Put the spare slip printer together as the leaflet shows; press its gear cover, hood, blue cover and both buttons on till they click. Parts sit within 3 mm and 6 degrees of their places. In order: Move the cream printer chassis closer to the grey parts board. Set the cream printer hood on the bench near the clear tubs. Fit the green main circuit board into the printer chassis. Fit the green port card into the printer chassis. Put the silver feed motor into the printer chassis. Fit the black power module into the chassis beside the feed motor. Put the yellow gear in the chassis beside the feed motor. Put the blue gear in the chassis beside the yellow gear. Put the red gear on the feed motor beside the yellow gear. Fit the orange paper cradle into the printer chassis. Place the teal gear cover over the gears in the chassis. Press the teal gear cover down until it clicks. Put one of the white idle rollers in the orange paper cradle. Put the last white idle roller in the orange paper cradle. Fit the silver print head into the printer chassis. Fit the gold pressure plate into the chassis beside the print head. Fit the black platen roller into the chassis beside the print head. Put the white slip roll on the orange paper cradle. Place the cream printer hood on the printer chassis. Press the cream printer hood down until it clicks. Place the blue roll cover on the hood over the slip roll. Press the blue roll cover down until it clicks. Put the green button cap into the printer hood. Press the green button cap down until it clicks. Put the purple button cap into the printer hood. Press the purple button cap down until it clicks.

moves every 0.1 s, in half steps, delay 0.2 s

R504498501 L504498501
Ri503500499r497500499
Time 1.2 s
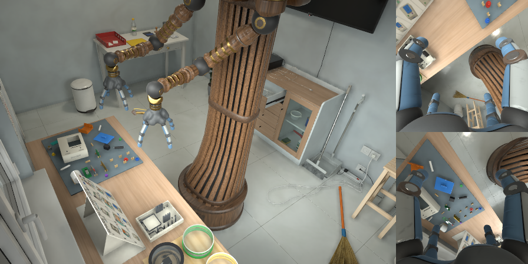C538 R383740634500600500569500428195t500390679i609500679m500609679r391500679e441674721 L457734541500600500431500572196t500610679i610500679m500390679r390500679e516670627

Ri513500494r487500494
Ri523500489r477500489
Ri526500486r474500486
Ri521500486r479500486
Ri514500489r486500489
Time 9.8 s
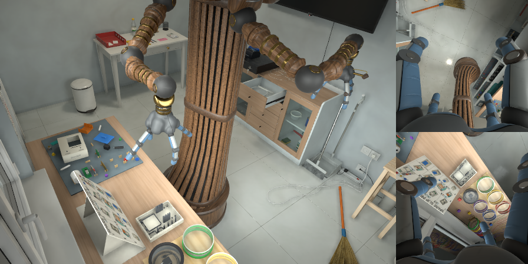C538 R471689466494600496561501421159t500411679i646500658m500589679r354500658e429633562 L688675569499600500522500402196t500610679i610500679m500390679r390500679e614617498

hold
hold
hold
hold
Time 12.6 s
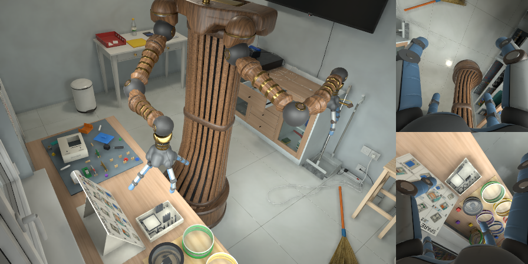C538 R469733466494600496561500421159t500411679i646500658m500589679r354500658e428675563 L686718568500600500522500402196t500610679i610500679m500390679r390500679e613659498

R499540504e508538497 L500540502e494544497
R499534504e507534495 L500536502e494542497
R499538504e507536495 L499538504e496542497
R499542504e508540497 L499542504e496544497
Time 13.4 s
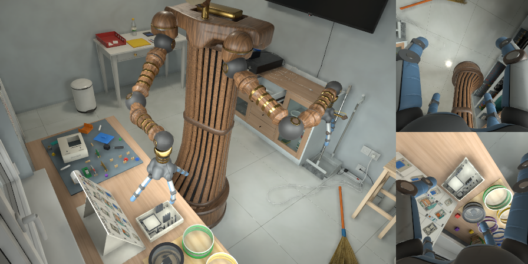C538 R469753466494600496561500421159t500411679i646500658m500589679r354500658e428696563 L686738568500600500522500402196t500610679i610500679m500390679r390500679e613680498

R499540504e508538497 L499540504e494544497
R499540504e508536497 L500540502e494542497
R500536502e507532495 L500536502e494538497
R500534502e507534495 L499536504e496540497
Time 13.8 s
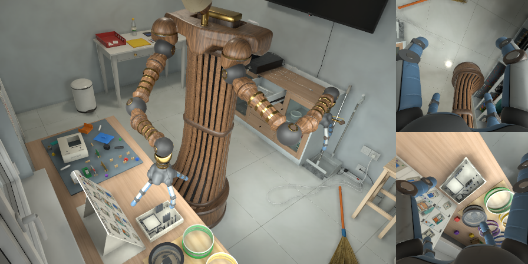C538 R469761466494600496561500421159t500411679i646500658m500589679r354500658e428703563 L686746568500600500522500402196t500610679i610500679m500390679r390500679e613687498

R499536504e507538497 L499538504e496542497
R499540504e507538497 L500540502e494544497
R499540504e507538497 L500540502e494542497
R499536504e507536497 L499538504e496542497
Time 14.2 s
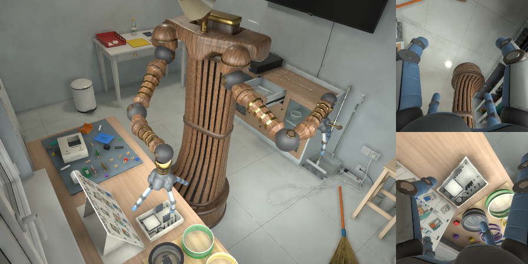C538 R469769466494600496561500421159t500411679i646500658m500589679r354500658e428712563 L686754568500600500522500402196t500610679i610500679m500390679r390500679e613696498

R499532504e507534495 L499532504e496538497
R500526502e507530495 L499526504e496534497
R500518502e507522495 L499520504e496526497
R499510504e507512495 L500512502e496516497
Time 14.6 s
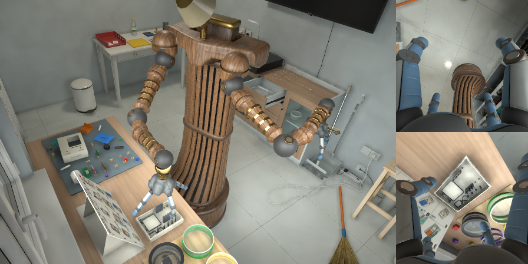C538 R469778466494600496561500421159t500411679i646500658m500589679r354500658e428721563 L686763568500600500522500402196t500610679i610500679m500390679r390500679e613704498

R499504504 L500506502
hold
hold
hold
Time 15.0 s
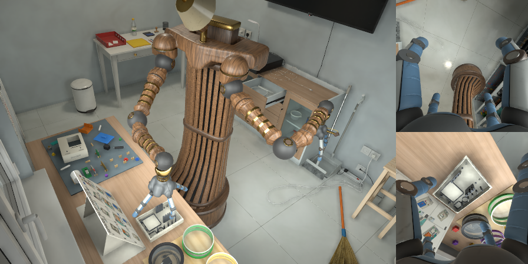C538 R469780466494600496561500421159t500411679i646500658m500589679r354500658e428724562 L686765568500600500522500402196t500610679i610500679m500390679r390500679e613708497

R498502502
R494508501
R493540503
R495570503
R497570504
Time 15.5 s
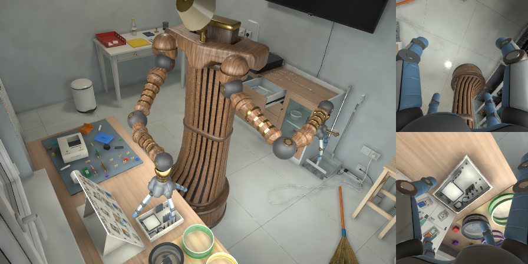C538 R469781466494600496561500421159t500411679i646500658m500589679r354500658e428725562 L686765568500600500522500402196t500610679i610500679m500390679r390500679e613708497

R500548502
R500524502
R499504504
hold
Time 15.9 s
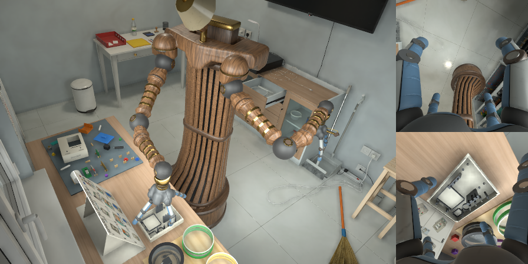C538 R468796466495600497561501421159t500411679i646500658m500589679r354500658e431730564 L686765568500600500522500402196t500610679i610500679m500390679r390500679e613708497

hold
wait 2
R498498502
R498500500
hold
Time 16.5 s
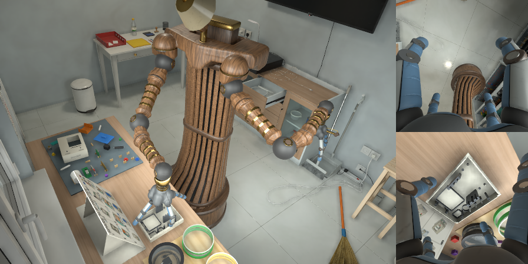C538 R468796466494600496561500421159t500411679i646500658m500589679r354500658e430730565 L686765568500600500522500402196t500610679i610500679m500390679r390500679e613708497

hold
hold
R497514504498502500500
R497534504
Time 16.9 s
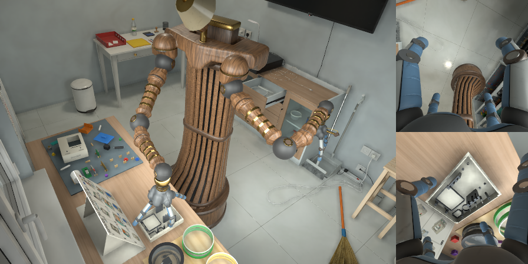C538 R468796465494600496561500421159t500411679i646500658m500589679r354500658e431730564 L686765568500600500522500402196t500610679i610500679m500390679r390500679e613708497

R499552506
R499556506
R499544504498500500500
R499524504
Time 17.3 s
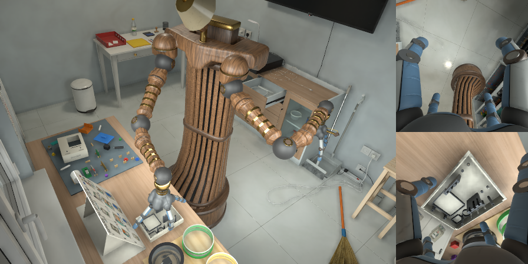C538 R468805465495600496560500420159t500411679i646500658m500589679r354500658e432733565 L686765568500600500522500402196t500610679i610500679m500390679r390500679e613708497

R499510506
hold
hold
Rt500505500m500497500
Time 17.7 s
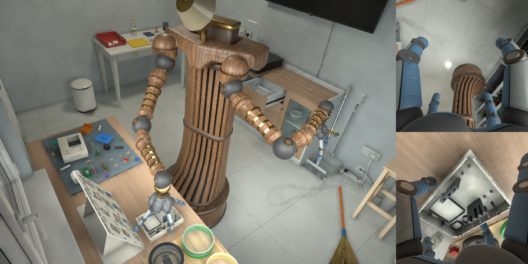C538 R468810466495600495560499420159t500411679i646500658m500589679r354500658e433736567 L686765568500600500522500402196t500610679i610500679m500390679r390500679e613708497

Rt500507500m500495500
Rm500495500
Rt500502500m500495500
Rt500496500m500495500
R500498502t500497500m500499500
Rt500503500i498500502m500492500r502500502
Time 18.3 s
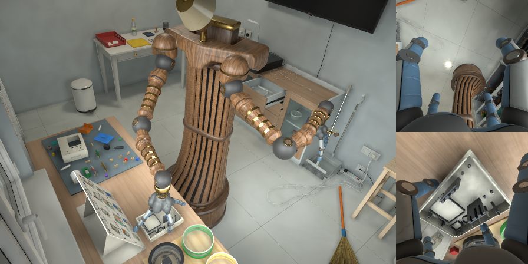C538 R468810466495600495560499420148t500416679i646500658m500584679r354500658e433736567 L686765568500600500522500402196t500610679i610500679m500390679r390500679e613708497

Rt500510500i494500505m500484500r506500505
Rt500513500i493500506m500480500r507500506
Ri492500506r508500506
Rt500514500i492500506m500478499r508500506
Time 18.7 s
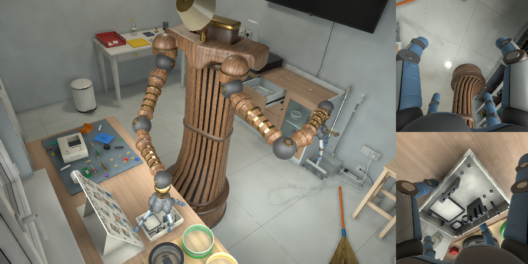C538 R468810465495600495560499420145t500417679i642500661m500582679r358500661e433736567 L686765568500600500522500402196t500610679i610500679m500390679r390500679e613708497

Ri492500506r508500506
R499496504i492500505r508500505
R499490504i492500505r508500505
R499484504i492500505r508500505e499486492
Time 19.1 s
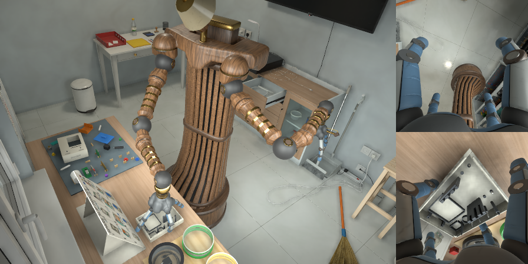C538 R468810466495600495560499420144t500417679i633500668m500581679r367500668e433736567 L686765568500600500522500402196t500610679i610500679m500390679r390500679e613708497

R500484502i492500505r508500505e499486492
L499498504
hold
R499488504
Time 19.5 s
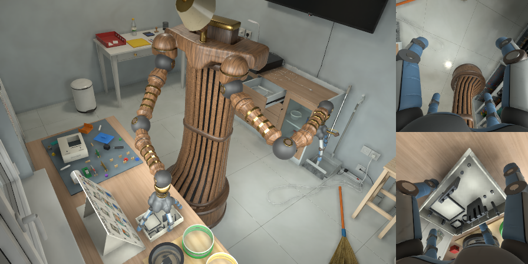C538 R467809466495600495560499420144t500417679i623500674m500581679r377500674e432735566 L686765568500600500522500402196t500610679i610500679m500390679r390500679e613708497

hold
hold
R497488510500498500500
R493482517500496500500
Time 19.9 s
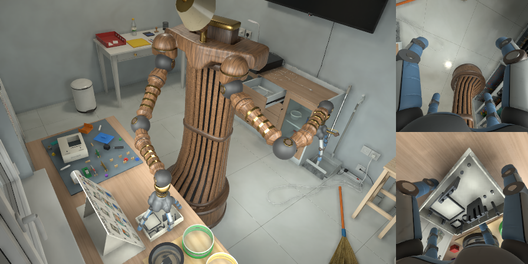C538 R467808466495600495560499420144t500416679i621500675m500580679r379500675e431735566 L686765568500600500522500402196t500610679i610500679m500390679r390500679e613708497

R483484534500490502500
R474488551498486502500
R464490567498482502500
R458492579500478500500
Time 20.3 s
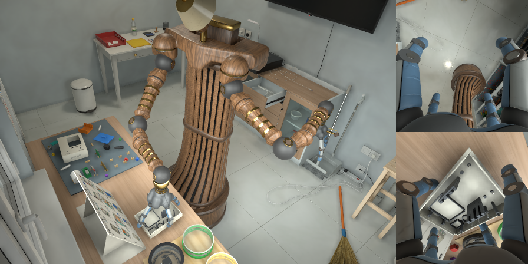C538 R465806471494600494565500424144t500416679i621500675m500580679r379500675e427737569 L686765568499600500522500402196t500610679i610500679m500390679r390500679e613708497

R456494582500478500500
R456494582500478502500e438530562
R456496582502476502500e442526562
R455496584502476502500e446526565
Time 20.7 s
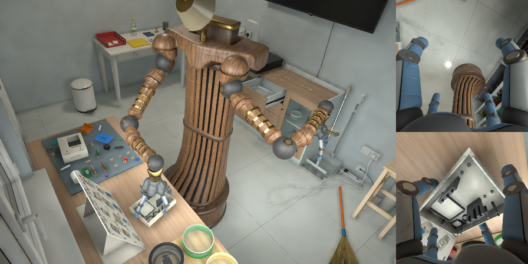C538 R456805487495599491576498435144t500416679i621500675m500580679r379500675e412747583 L686765568499600500522500402196t500610679i610500679m500390679r390500679e613708497

R455498584500478502500e449526569
R453498584500478502500e453522572
R454500582502476502500e457520573
R456502580502478500500e459516573
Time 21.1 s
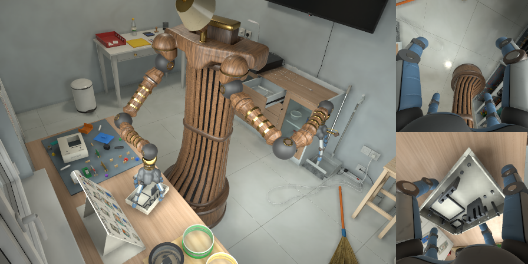C538 R446805506495599489587499450144t500416679i621500675m501580679r379500675e399754600 L686765568499600500522500402196t500610679i610500679m500390679r390500679e613708497

R461504573500480500500e464512569
R467504562500482502500
R475506547502488502500m498479499
R483506532502492500500
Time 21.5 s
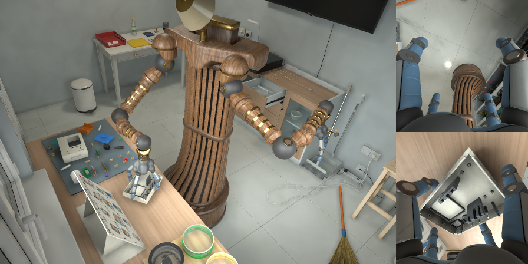C538 R437807522496599487594499466144t500416679i621500675m501580679r379500675e390759618 L686765568499600500522500402196t500610679i610500679m500390679r390500679e613708497

R491510517
R497510508
R499506504
hold
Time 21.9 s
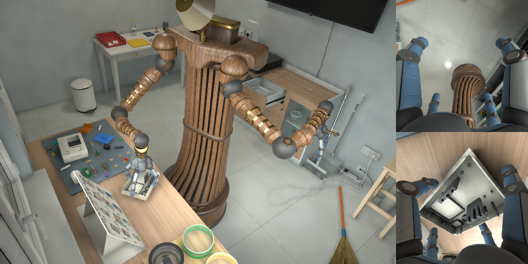C538 R434810528497599487596499471144t500416679i621500675m500580679r379500675e387761627 L686765568500600500522500402196t500610679i610500679m500390679r390500679e613708497

hold
R499500504t500507500m500490500
Rt500499500m501500500
Rm500501500
R500500502t500499500m500501500
Rt500498500m500502500
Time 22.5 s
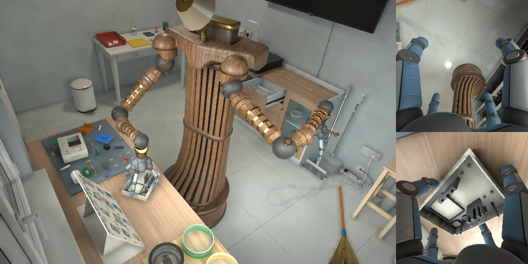C538 R434810528497599487596499471147t500415679i621500675m499581679r379500675e387761627 L686765568500600500522500402196t500610679i610500679m500390679r390500679e613708497

Rm500503500
Rt500497501m500503500
Rt500494500i510500494m500507500r490500494
Rt500494500i514500491m500509500r486500491
Rt500495499i515500491r485500490
R500492502i513500490m501504500r487500490
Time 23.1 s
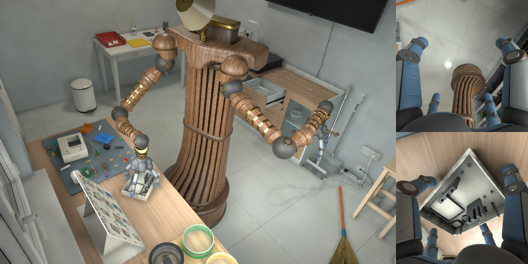C538 R434810528496599487596500471159t500409680i626500673m499588679r374500673e387761627 L686765568500600500522500402196t500610679i610500679m500390679r390500679e613708497

R500482502t500500499i512500491r488500491
R500466502t500501500i509500493r491500493
R500448502e483476481
R493440505500502500500i502500498r498500498e461450476
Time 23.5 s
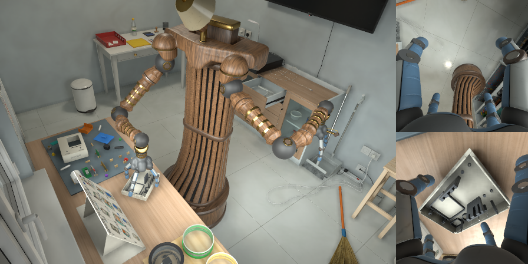C538 R434808528496599487596500471167t500406679i642500661m500593679r357500661e387761626 L686765568500600500522500402196t500610679i610500679m500390679r390500679e613708497

R484438510500508500500e446432480
R462446523500520498500t500502500e437424499
R429460540502536498500t500504501i501500499m500494501r499500499e428420526
R405474553505550497500t500502500i503500497m500498500r497500497e430430550
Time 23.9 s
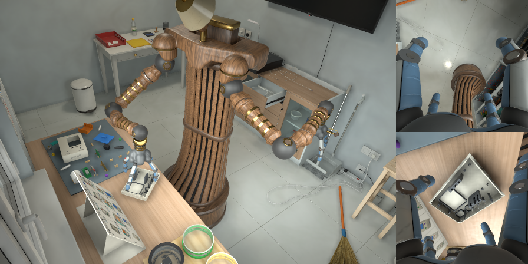C538 R432795529495599487594500466167t500407679i644500660m500593679r356500660e379751623 L686765568500600500522500402196t500610679i610500679m500390679r390500679e613708497

R395482557505558497500t500501500i503500497m500497500r497500497e440442566
R390488561505560497500t500506500i500500499m500491501r500500499e458468577
R390492561503558496500t500499500i503500497m500501500r497500497e464468578
R392496559503558496500t500504500i503500497m500493500r497500497e468470578
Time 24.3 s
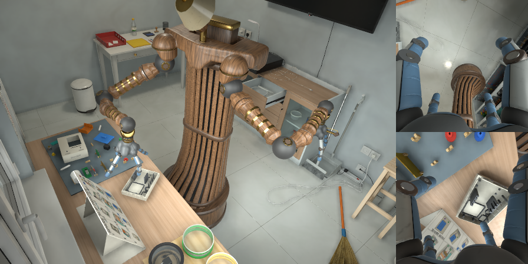C538 R411790541493599491574499432160t500410679i642500661m500590679r357500661e364736634 L686765568500600500522500402196t500610679i610500679m500390679r390500679e613708497

R390496559502558498500t500498500i503500497m500503499r497500497e485490577
R390498561502558498500i503500497r497500497e495504576
R390498561503558496500i503500497r497500497e486478571
R392500559503558496500i503500497r497500497e484470566
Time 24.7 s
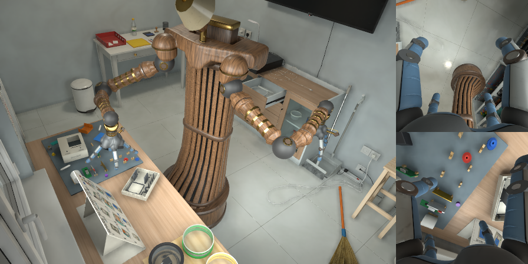C538 R387789554493600496536499407154t500412679i639500663m500586679r360500663e359732653 L686765568499600500522500402196t500610679i610500679m500390679r390500679e613708497

R392498559502560498500i504500497m500501500r497500497e497488562
R392498559500560498500i505500496e505504559
R392500561500558498500r494500495e508506554
R392500561500558498500i505500496e509506548
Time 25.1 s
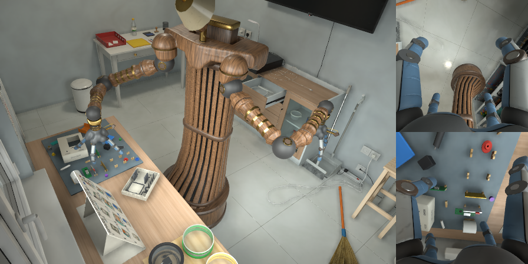C538 R362789567495600500490500401158t500411679i638500664m500589679r363500665e357729669 L686765568499600500522500402196t500610679i610500679m500390679r390500679e613708497

R392500559498558498500i505500496r494500495e508504542
R392500559498558498500r495500496e507502535
R390498559498558500500r495500496e506502527
R397500558498556500500r495500496e505500521
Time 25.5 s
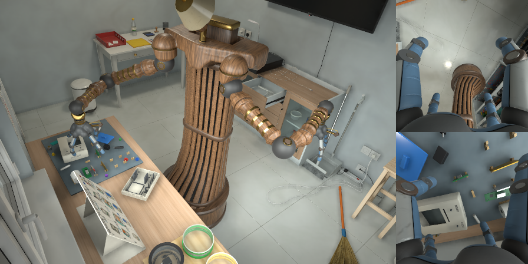C538 R338789581498600501446500416159t500411679i644500659m500589679r360500663e359730681 L686765568499600500522500402196t500610679i610500679m500390679r390500679e613708497

R405504553498550500500r496500496e504500515
R425510542498538500500r498500498e503502508
R458518526500524502500r497500497
R482516512500510502500
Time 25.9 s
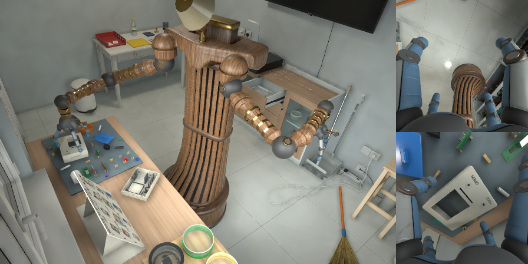C538 R314790594501600500415501447159t500411679i646500658m500589679r357500660e361731686 L686765568500600500522500402196t500610679i610500679m500390679r390500679e613708497

R495506503500502502500
hold
hold
hold
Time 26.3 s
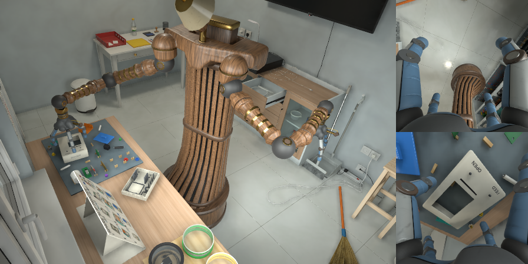C538 R312792595501600500413500451159t500411679i646500658m500589679r356500660e361732687 L686765568500600500522500402196t500610679i610500679m500390679r390500679e613708497

hold
R502500500
hold
R502500500
hold
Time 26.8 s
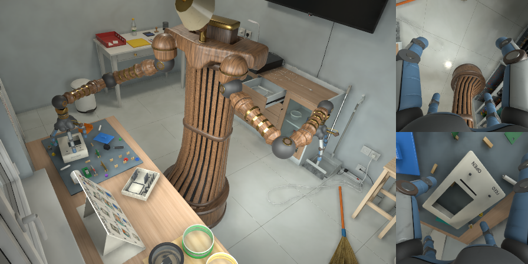C538 R312793595500600500413500451159t500411679i646500658m500589679r356500660e361732687 L686765568500600500522500402196t500610679i610500679m500390679r390500679e613708497

hold
R502512502
R502526502
R500538502
R498542502
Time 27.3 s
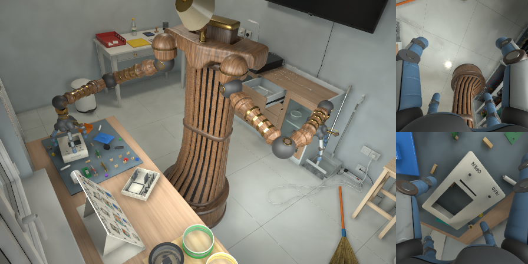C538 R312794595500600500413500451159t500411679i646500658m500589679r356500660e362732687 L686765568500600500522500402196t500610679i610500679m500390679r390500679e613708497

R500532502
R502518502
R502508502
hold
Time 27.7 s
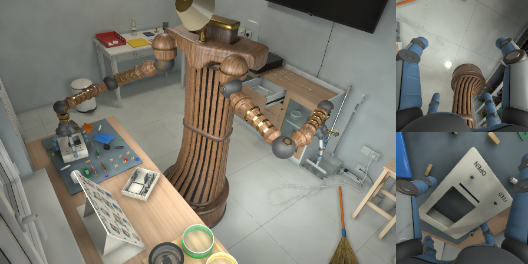C538 R312802595500600500413500451159t500411679i646500658m500589679r356500660e363736686 L686765568500600500522500402196t500610679i610500679m500390679r390500679e613708497

hold
Rt500503500m500498500r498500498
R500498502t500505500m500496500
Rm500495500
Rm500495500r497500497
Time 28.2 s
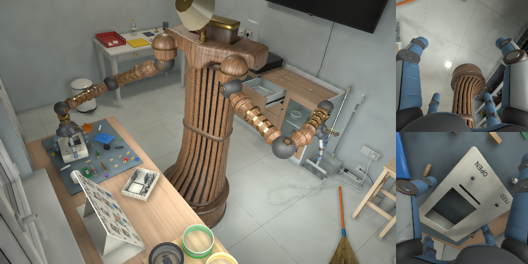C538 R312803595500600500413500451156t500412679i646500658m500588679r357500660e364737686 L686765568500600500522500402196t500610679i610500679m500390679r390500679e613708497

Rt500502500m500495500
Rm500495500
Rt500503500m500501500
Ri498500501m500494500r497500497
Rt500508500i494500505m500486500r501500500
Rt500512500i492500506m500478500r505500504
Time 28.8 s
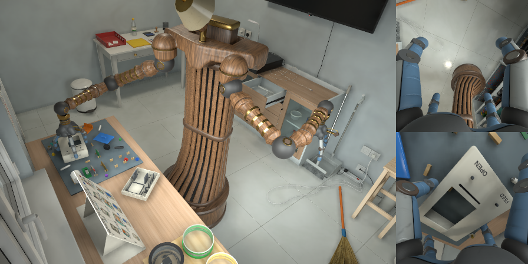C538 R312803595500600500413500451148t500416679i646500658m500583679r358500661e364737686 L686765568500600500522500402196t500610679i610500679m500390679r390500679e613708497

Ri492500506m500480500r506500505
Rt500515500i492500506m500479499r505500504
R502498502i492500505r504500503
R502492502i492500505e496490501
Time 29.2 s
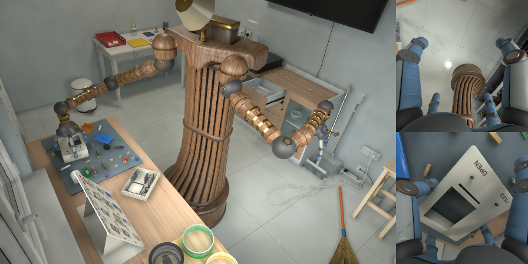C538 R312803595500600500413500451145t500416679i637500664m500580679r366500668e364737686 L686765568500600500522500402196t500610679i610500679m500390679r390500679e613708497

R500484502i492500505r503500502
Ri492500505
Ri492500504
Ri492500504m499479499r501500500
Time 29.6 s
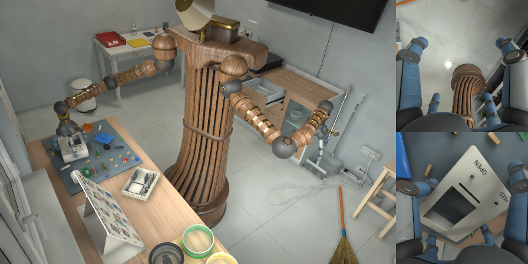C538 R312802595500600500413500451144t500416679i628500670m501580679r370500670e363735686 L686765568500600500522500402196t500610679i610500679m500390679r390500679e613708497

Ri493500504r501500501
R502496502r503500502
R502486500i496500502r504500502
R502474500r501500501
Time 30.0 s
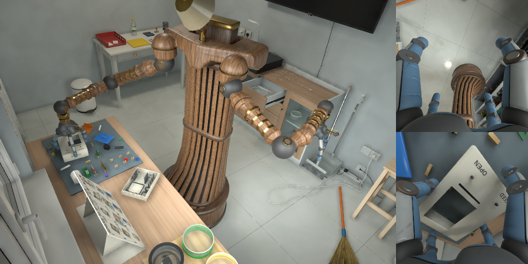C538 R312801595500600500413500451144t500416679i619500675m500580679r371500671e363735686 L686765568500600500522500402196t500610679i610500679m500390679r390500679e613708497

R508460497500498500500r501500500
R518448488500494500500
R534442477500488500500r499500499
R549446467500484500500e486480486
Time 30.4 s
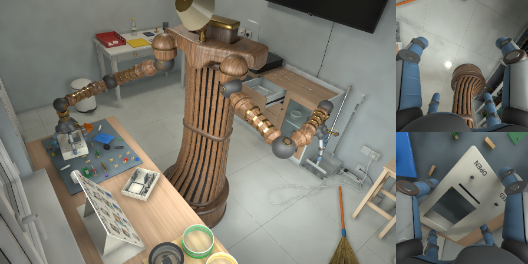C538 R314795594500600500414500450144t500417679i615500677m500580679r374500673e362734686 L686765568500600500522500402196t500610679i610500679m500390679r390500679e613708497

R563460457500482500500e487484480
R570472452500478500500e490492470
R572482450500476498500e491492466
R572488448500476498500e480470469
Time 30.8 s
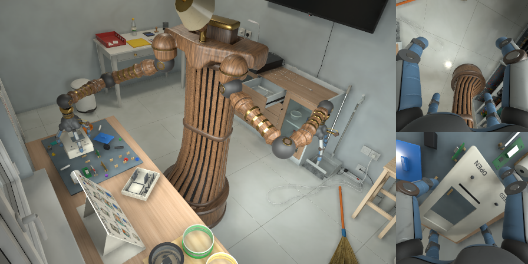C538 R327784584499600500422499437144t500417679i615500677m500580679r376500674e359730682 L686765568500600500522500402196t500610679i610500679m500390679r390500679e613708497

R572492448500476498500e481468467
R574496448498476498500e490488460
R574498448498476498500e495500453
R574498448500478500500e497504449
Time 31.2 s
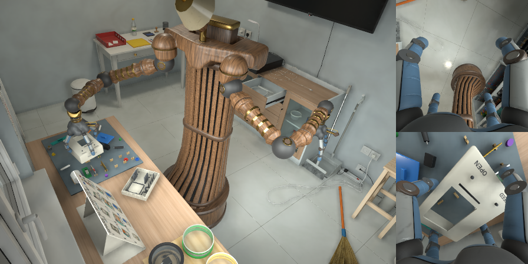C538 R341783573500600500434500425144t500417679i615500677m500580679r376500674e356725677 L686765568500600500522500402196t500610679i610500679m500390679r390500679e613708497

R574498448498478500500e498502447
R574500448498476498500e498500445
R574498450500476498500
R572498450500476500500
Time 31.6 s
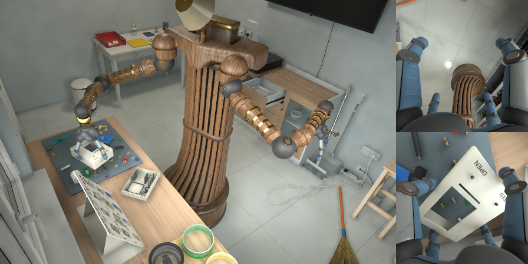C538 R358783561500600500448500415144t500417679i615500677m500580679r376500674e355725666 L686765568500600500522500402196t500610679i610500679m500390679r390500679e613708497

R572498448498476500500
R574498448498476498500e506496434
R574498450498476498500e506492432
R572498450498476500500
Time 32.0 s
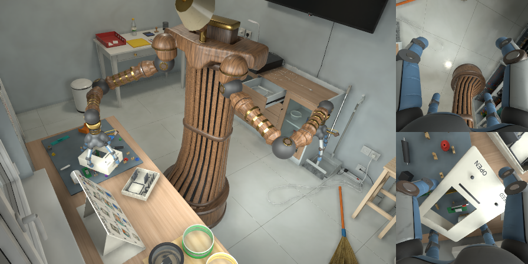C538 R375783548500600500465500406144t500417679i615500677m500580679r376500674e356726652 L686765568500600500522500402196t500610679i610500679m500390679r390500679e613708497

R572496450498476500500
R572496448500476500500
R572498448500478500500e519490424
R574498450498478498500e521488426
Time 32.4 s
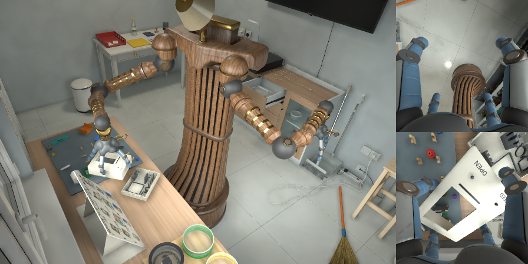C538 R393783535500600500486500401144t500417679i615500677m500580679r376500674e359725633 L686765568500600500522500402196t500610679i610500679m500390679r390500679e613708497

R574498450498476498500
R572498450498476500500
R572496450498476500500
R574496450498476500500e537488427
